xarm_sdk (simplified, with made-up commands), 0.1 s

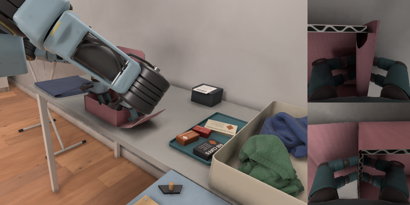R 470 -100 7, 25 1 -97, -1 100 0, 0, tips 19 -5 109, 19 9 109, -19 7 107, -19 -7 107. L 457 111 -6, 2 1 -100, -3 100 1, 3, tips 19 12 107, 19 -8 104, -19 -8 104, -19 11 105. Base. Camera -69 -676 404, 70 61 -38, 67 -74 5
right.set_servo_cartesian([469.8, -99.8, 6.8, 179.8, 14.4, -179.4])
right.set_gripper_position(0)
right.move_thumb(18.6, -4.8, 109.2)
right.move_index(18.6, 8.8, 108.7)
right.move_middle(-18.6, 6.5, 107.3)
right.move_ring(-18.6, -7.0, 106.6)
left.set_servo_cartesian([457.1, 110.5, -5.9, 179.4, 1.0, -178.6])
left.set_gripper_position(24)
left.move_thumb(18.6, 11.7, 106.9)
left.move_index(18.6, -7.7, 104.5)
left.move_middle(-18.6, -8.0, 103.8)
left.move_ring(-18.6, 11.2, 105.1)
base.move(0.0, 0.0, 0.0)

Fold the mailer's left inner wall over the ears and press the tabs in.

right.set_servo_cartesian([469.7, -100.7, 3.5, 179.9, 14.8, -179.4])
right.move_thumb(18.5, -0.8, 107.0)
right.move_index(18.6, 1.6, 105.5)
right.move_middle(-18.6, -1.6, 100.6)
right.move_ring(-18.6, 1.9, 98.9)
left.set_servo_cartesian([455.1, 109.9, -3.3, 180.1, 0.3, -178.8])
left.set_gripper_position(0)
left.move_thumb(18.6, 2.6, 99.2)
left.move_index(18.6, 3.3, 94.4)
left.move_middle(-18.6, 3.0, 95.8)
left.move_ring(-18.6, -2.0, 95.3)
base.move(-0.1, 0.0, 0.0)
